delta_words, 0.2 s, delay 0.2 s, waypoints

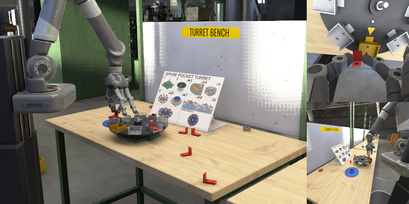R -192 432 1712, -3 100 -8, 71 -4 -70, 16, tips 0 -21 175, 30 103 174, 0 18 177, -30 96 176. Base. Camera 1450, -1 23 97, 100 3 0

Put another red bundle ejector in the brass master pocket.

R right 20 down 36 near 29 tipnear 1 cw 4 close 14t500516493i500506496m500475489r500500500 B500500500
